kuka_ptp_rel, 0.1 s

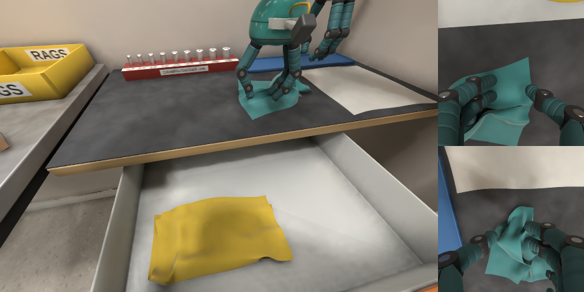R joints 80 62 -72 76 92 -85 -149, 540 -323 932, 0 -1 -100, -100 1 0, 34, tips 0 -26 146, 12 25 146, -12 24 147. L joints 95 -4 -75 43 -95 84 149, 456 -170 886, -2 0 -100, 11 99 -1, 36, tips 0 27 145, 12 -26 147, -12 -26 147. Torso joints 486. Base. Head -12 48. Camera 185 -16 1040, 65 -14 -74, -21 -98 0

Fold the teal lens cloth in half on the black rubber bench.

R: PTP_REL {A1 0.20, A2 -0.02, A3 0.07, A4 -0.24, A5 0.05, A6 -0.16, A7 -0.17}
R: GRIP(33.5)
L: PTP_REL {A1 -0.30, A2 -0.23, A3 0.80, A4 0.03, A5 -1.03, A6 0.33, A7 1.35}
